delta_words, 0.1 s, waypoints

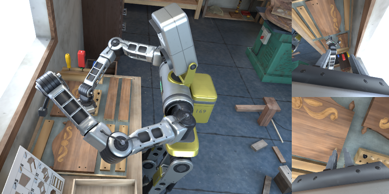R -210 1099 1005, 0 100 0, -50 0 87, 20. L -269 707 745, -12 81 57, -89 -35 30, 60. Base. Camera 1166, 7 67 74, 99 -11 0

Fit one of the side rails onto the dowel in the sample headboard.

R right 5 up 10 away 5 tipaway 0 open 40 L down 1 tipaway 0 B501500500
